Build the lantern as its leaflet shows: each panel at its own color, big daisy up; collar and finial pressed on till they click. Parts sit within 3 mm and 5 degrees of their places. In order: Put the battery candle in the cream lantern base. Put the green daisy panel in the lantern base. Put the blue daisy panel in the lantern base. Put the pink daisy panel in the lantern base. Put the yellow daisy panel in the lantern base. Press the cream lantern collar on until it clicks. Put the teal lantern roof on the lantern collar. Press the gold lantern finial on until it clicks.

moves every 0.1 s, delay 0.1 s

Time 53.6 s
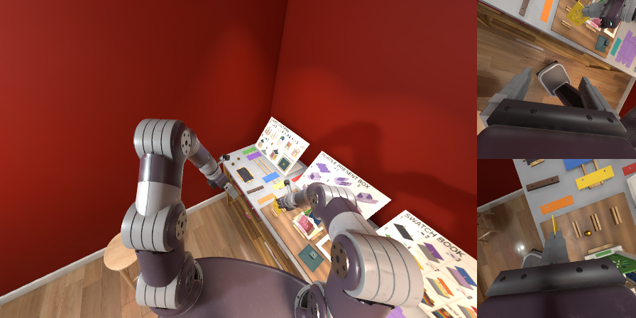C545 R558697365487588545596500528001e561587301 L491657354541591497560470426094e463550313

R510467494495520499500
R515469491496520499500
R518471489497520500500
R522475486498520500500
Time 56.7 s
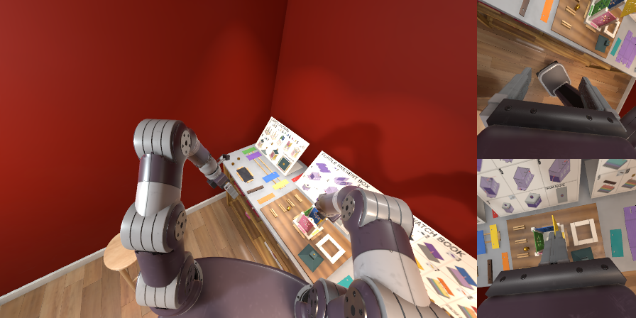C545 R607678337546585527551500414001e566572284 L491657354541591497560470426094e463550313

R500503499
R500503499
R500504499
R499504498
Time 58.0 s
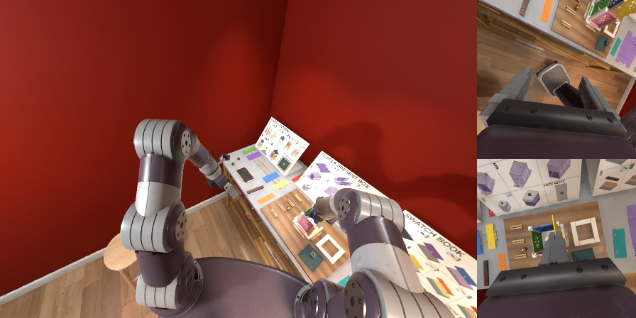C545 R607685337546585527551500414001e567577287 L491657354541591497560471426094e463550313

R499529499e504523512 Le500501500
R499530498e504524512 Le500500501
R499529498e504524512 Le500499503
R499527498e503523510
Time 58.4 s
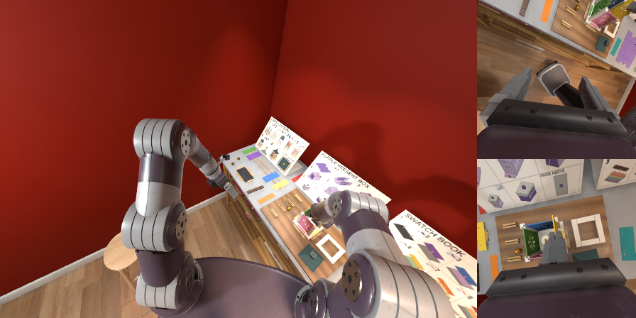C545 R607698337546585526550500414001e570588293 L491657354541591497560471426094e463549313

R499521499e502519507 Le500502500
R499515499
R499508499
R499504499501500499517
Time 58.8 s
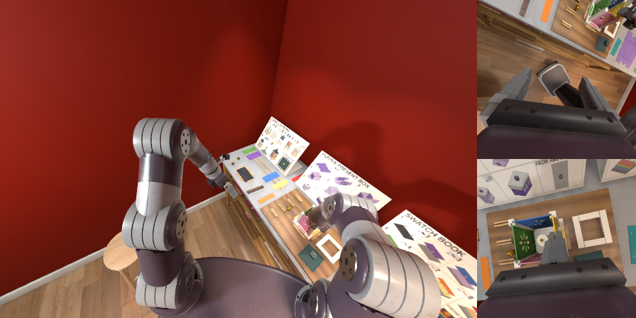C545 R607706337546585526551500414001e570594295 L491656354541591497560471426094e463549313

hold
R499499499500500500500
hold
hold
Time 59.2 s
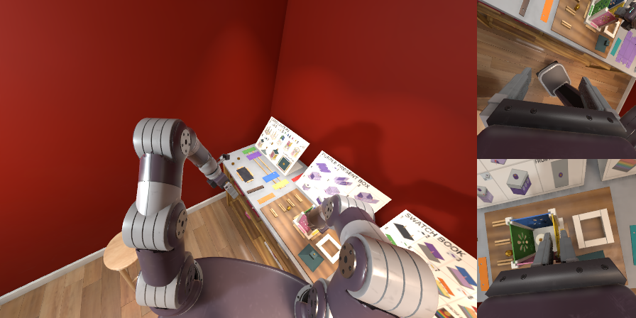C545 R607707337546585527550500414018e570594295 L491656354541591497560470426094e463549313

hold
R500490499
R500481498500499501500
R499481498497496505500
R499487497494492509500
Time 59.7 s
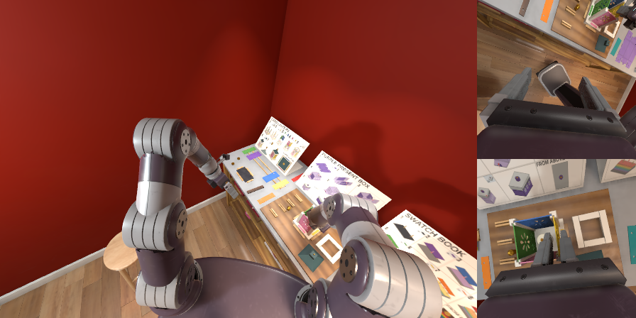C545 R607702336545585527551500414018e571588294 L491656354541591497560470426094e463549313

R502493494492490511500
R504497492491488512503
R505500490491487512500
R506501488491486511500
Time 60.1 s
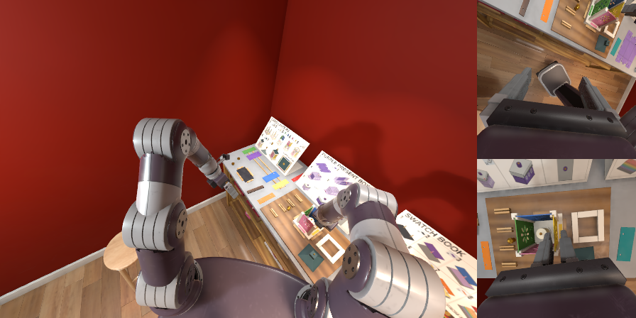C545 R607700335529593523562500422021e578582296 L491656354541591497560470426094e463549313

R508502487492485509500
R509503486493484506505
R510503486496482503500
R511502486499481501500
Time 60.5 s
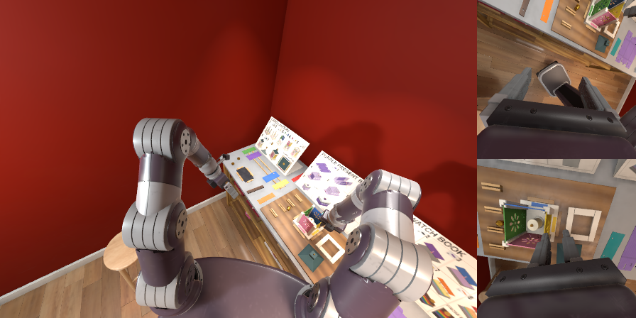C545 R611701329511598516580500440026e592578301 L491656354541591497560471426094e463549313

R511502486502481499500
R511503486503481498504
R511505487503481498500
R510506489504482498500
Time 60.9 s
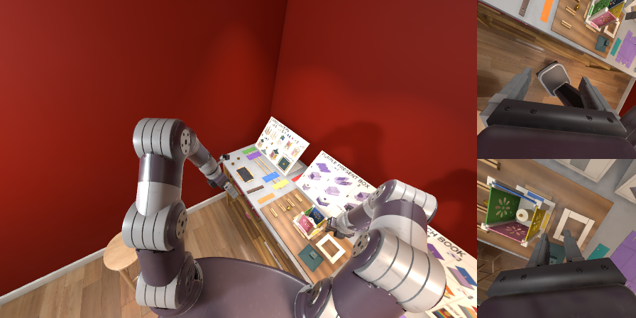C545 R616702324507598521593501464030e594582292 L491656354541591497560470426094e463549313

R510507490505482499500
R509508490505482499504
R508510490506482499500
R507511491507482499500
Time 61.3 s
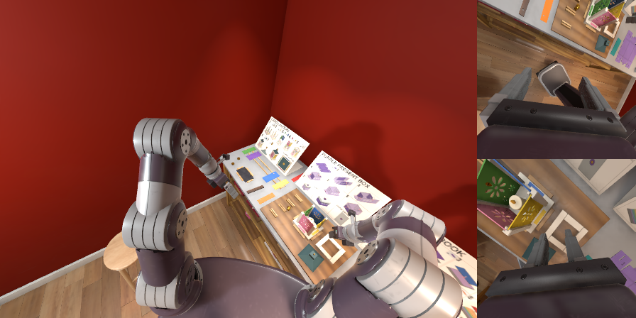C545 R619706321502596528599502487034e595588285 L491656354541591497560470426094e463549313

R505511493508482499500
R504512494508483500500
R503513495508483501500
R502514496508483501503
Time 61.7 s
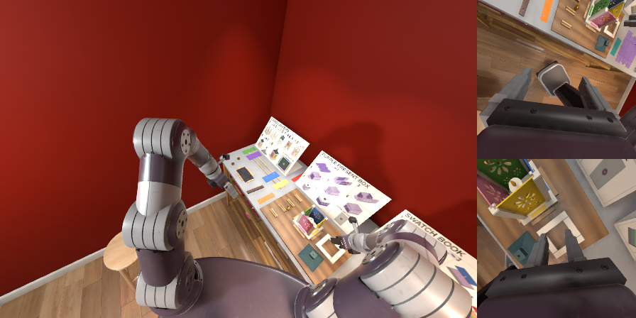C545 R622711318494592538599501513034e597597278 L491656354541591497560470426094e463549313

R500514497508483501500
R499514498508483502500
R499513498508485502500
R498512498507486503500
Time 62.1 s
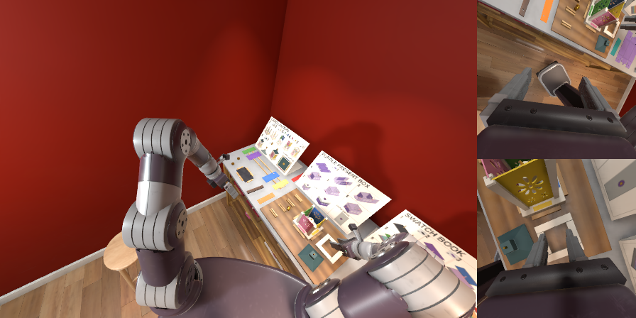C545 R622717317481587545593501537037e602607274 L491656354541591497560471426094e463549313

R498509499506489502500
R498507499504492502500
R498504499502495501500
R499502500501498500500
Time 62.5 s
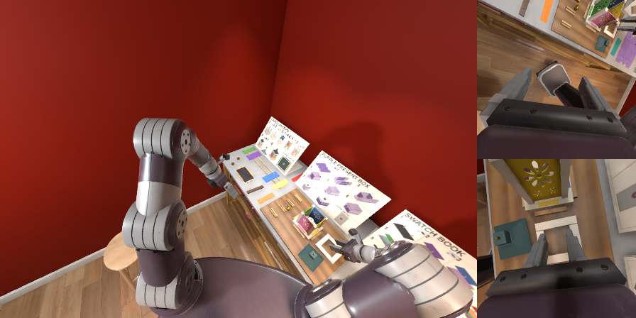C545 R622722317470582548585500552037e606616273 L491656354541591497560471426094e463549313

R499500500
hold
hold
hold
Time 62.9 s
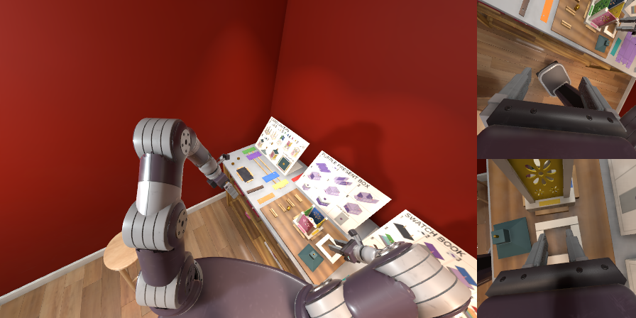C545 R622723317469582548584500554037e606617273 L491656354541591497560471426094e463549313

hold
hold
R498498499
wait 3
R499505501
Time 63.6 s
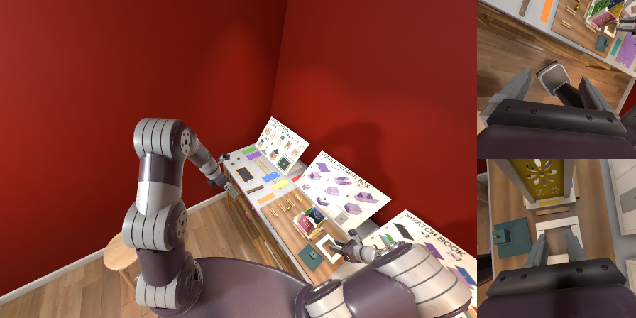C545 R622722317469582548584500554037e606617273 L491656354541591497560471426094e463549313

R498512501
R498518501
R499520500
R499517500
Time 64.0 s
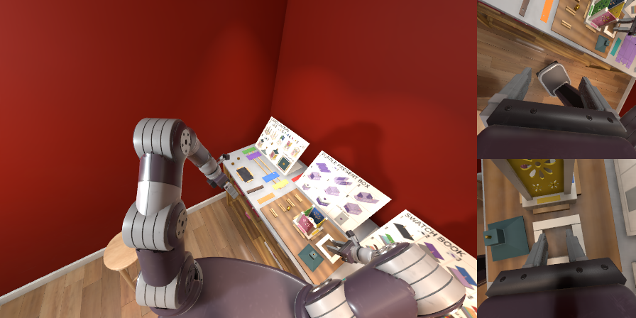C545 R621728318469582548584500554037e607621274 L491656354541591497560471426094e463549313

R499512499
R499507499
R499503499500501499533
R499500500
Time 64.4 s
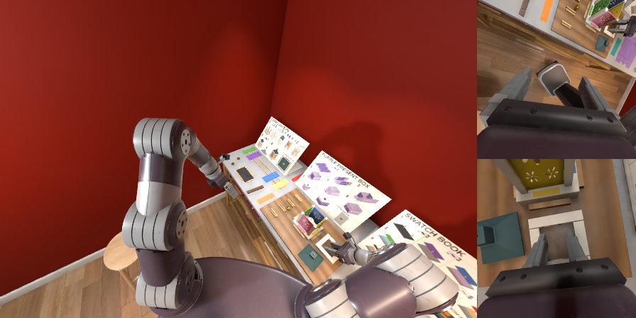C545 R621733317469582548584500554037e607627274 L491656354541591497560471426094e463549313

R499499501
R499499501500500500500
hold
hold
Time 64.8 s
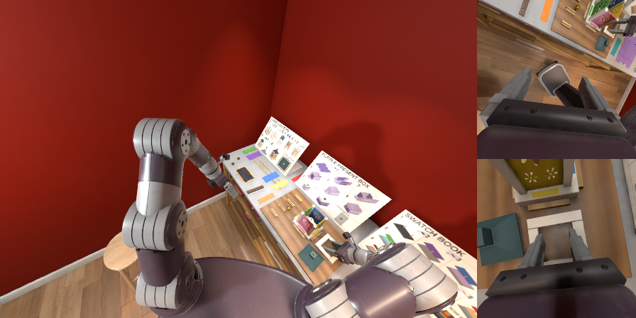C545 R621733318469582549585500553048e607627274 L491656354541591497560471426094e463549313

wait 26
R499490499
R499479499
R499465499e495471498 Le500500501
R499456500500501500500
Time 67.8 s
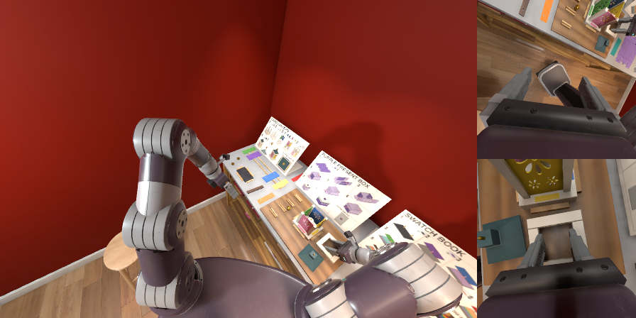C545 R621726318470582549585500553048e605620274 L491657354541591497560471426094e463549313

R497449502
R494448505
R490450512500500501500
R485454520
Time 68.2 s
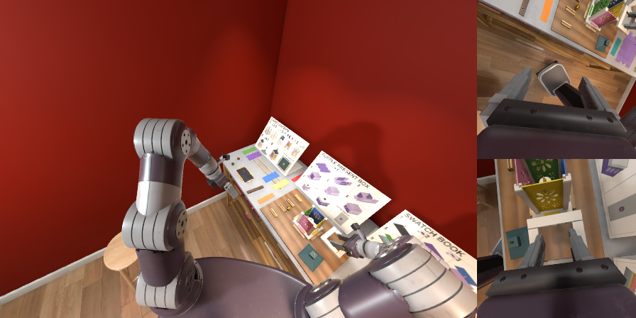C545 R620706320471582549586499552048e601602274 L491657354541591497560470426094e463550313

R478462529
R474471536501500501500
R471481540501501501500
R470489542
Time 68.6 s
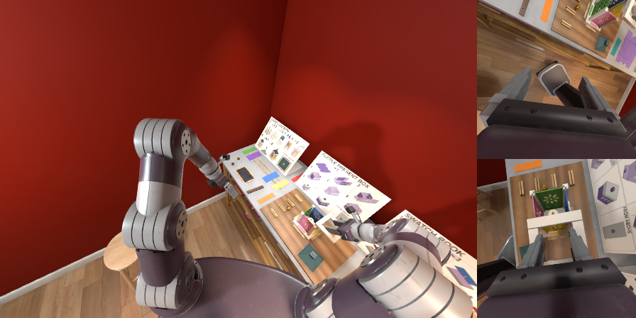C545 R612694332471582549586499551048e595593278 L491657354541591497560471426094e463550313

R471499538
R476508533
R485514520
R494516507501501501500
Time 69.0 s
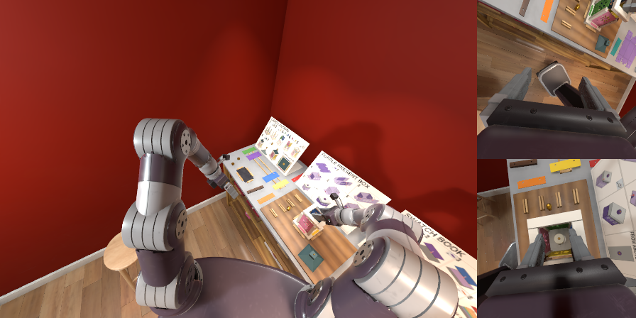C545 R601696347471582549586500551048e589593286 L491657354541591497560471426094e463549313

R499510500
R500504499
hold
hold
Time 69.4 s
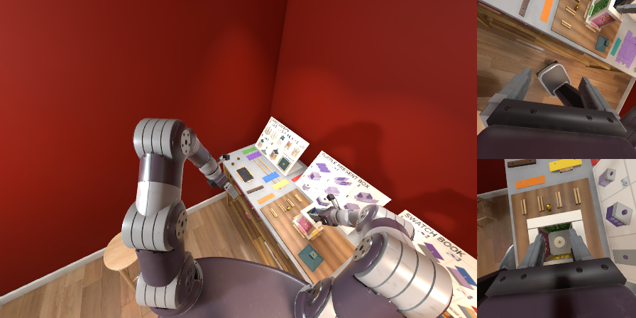C545 R601700348471582550586500550048e589597288 L491657354541591497560471426094e463549313

hold
hold
hold
hold
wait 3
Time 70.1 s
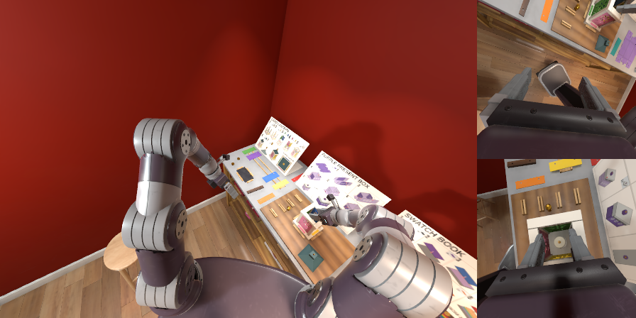C545 R601700348471582550586500550048e589597288 L491657354541591497560471426094e463549313

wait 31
R499500500499500499500
R500500500
R500500500
R500501500
R499502499
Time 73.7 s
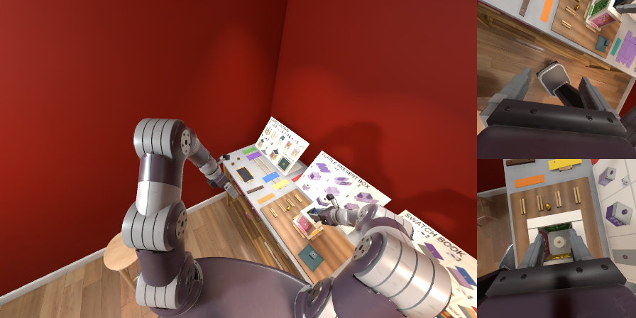C545 R601700348471582549586500550048e589597288 L491657354541591497560471426094e463549313

R499503499
R499503499
R500503499
hold
